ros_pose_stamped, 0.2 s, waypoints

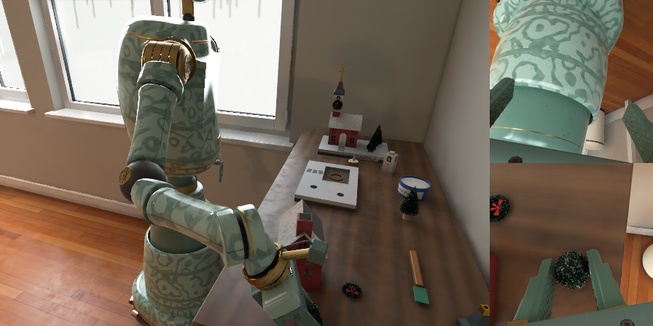R 406 -660 877, 58 6 -81, 10 -100 0, 32. L 45 292 626, -1 -58 -82, 100 0 -1, 110. Base. Camera 318 -1034 1323, -6 91 -41, 100 8 1
right_pose: {position: {x: 0.4062, y: -0.6596, z: 0.8765}, orientation: {x: -0.950, y: -0.046, z: -0.307, w: 0.015}}
right_gripper: {position: 0.0319}
left_pose: {position: {x: 0.0446, y: 0.2920, z: 0.6262}, orientation: {x: 0.675, y: 0.674, z: -0.217, w: 0.210}}
left_gripper: {position: 0.1100}
base: {forward: 0.0000, left: 0.0000, turn_left: 0.000}

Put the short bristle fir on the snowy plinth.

right_pose: {position: {x: 0.4063, y: -0.6597, z: 0.8826}, orientation: {x: -0.950, y: -0.047, z: -0.308, w: 0.014}}
right_gripper: {position: 0.0290}
left_pose: {position: {x: 0.0447, y: 0.2920, z: 0.6262}, orientation: {x: 0.675, y: 0.674, z: -0.217, w: 0.210}}
base: {forward: 0.0000, left: -0.0001, turn_left: 0.000}
